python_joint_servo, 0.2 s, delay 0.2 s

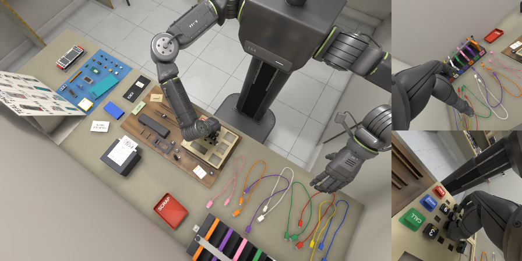R joints 88 19 -117 82 131 -75 -136, 415 -44 874, 0 20 -98, -100 -1 0, 17, tips 14 17 91, 14 57 91, 5 37 55, -9 35 49, -18 35 44. L joints 131 89 -110 131 79 -77 43, 424 333 1129, 0 0 -100, -100 0 0, 81, tips 13 10 103, 18 -89 104, 3 -90 105, -11 -90 102, -24 -88 86. Torso joints 753. Base. Camera 711 111 1738, -28 -23 -93, -58 81 -3
right.servo_j([1.530, 0.326, -2.047, 1.429, 2.280, -1.315, -2.376])
right.gripper.move(0.017)
right.move_thumb(0.014, 0.017, 0.091)
right.move_index(0.014, 0.057, 0.091)
right.move_middle(0.005, 0.037, 0.055)
right.move_ring(-0.009, 0.035, 0.049)
right.move_little(-0.018, 0.035, 0.044)
left.servo_j([2.279, 1.552, -1.924, 2.284, 1.378, -1.351, 0.753])
left.gripper.move(0.081)
left.move_thumb(0.013, 0.010, 0.103)
left.move_index(0.018, -0.089, 0.104)
left.move_middle(0.003, -0.090, 0.105)
left.move_ring(-0.011, -0.090, 0.102)
left.move_little(-0.024, -0.088, 0.086)
torso.move(0.753)
base.move(0.000, 0.000, 0.000)

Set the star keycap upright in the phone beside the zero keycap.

right.servo_j([1.624, 0.441, -2.057, 1.546, 2.367, -1.157, -2.058])
right.gripper.move(0.015)
right.move_thumb(0.015, 0.020, 0.090)
right.move_index(0.014, 0.059, 0.091)
right.move_middle(0.005, 0.037, 0.062)
right.move_ring(-0.009, 0.035, 0.054)
right.move_little(-0.017, 0.032, 0.049)
left.servo_j([2.280, 1.551, -1.923, 2.283, 1.379, -1.353, 0.754])
